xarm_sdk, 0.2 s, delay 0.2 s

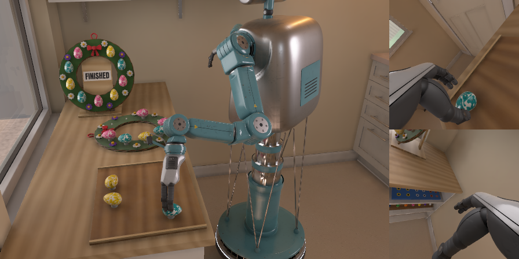R 442 -203 202, 0 0 -100, 100 0 0, 96, tips 15 -12 123, 21 106 124, 4 106 125. L -30 685 76, 0 0 -100, 61 -79 0, 62, tips 15 -8 125, 24 -85 126, 7 -85 125. Base. Camera -621 1267 719, 58 -69 -44, -77 -64 -1
right.set_servo_cartesian([442.1, -202.8, 201.6, -180.0, 0.0, 90.0])
right.set_gripper_position(850)
right.move_thumb(15.0, -12.0, 123.1)
right.move_index(21.2, 105.6, 124.3)
right.move_middle(4.0, 106.3, 125.3)
left.set_servo_cartesian([-30.2, 685.1, 75.6, 179.9, -0.1, 37.7])
left.set_gripper_position(548)
left.move_thumb(15.3, -8.5, 124.6)
left.move_index(23.5, -85.4, 125.7)
left.move_middle(6.9, -85.4, 125.5)
base.move(0.0, 0.0, 0.0)

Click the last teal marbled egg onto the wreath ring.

right.set_servo_cartesian([442.2, -202.7, 201.7, -180.0, 0.0, 90.0])
left.set_servo_cartesian([-30.0, 684.2, 64.1, 179.9, -0.1, 37.6])
left.set_gripper_position(466)
left.move_thumb(15.3, -13.5, 124.6)
left.move_index(23.5, -81.4, 125.7)
left.move_middle(6.9, -80.4, 125.5)
